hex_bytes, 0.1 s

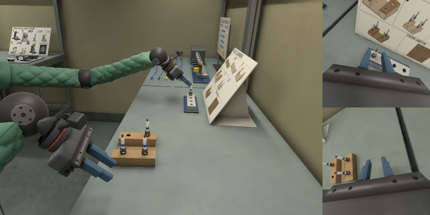R -114 331 439, 71 69 13, -1 20 -98, 30. L 144 332 1163, 74 66 13, 17 0 -99, 30. Base. Camera 430, 1 38 93, 100 -2 0

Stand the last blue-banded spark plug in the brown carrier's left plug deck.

800802807800800800BA27DB7FE878800800800B9D800800800
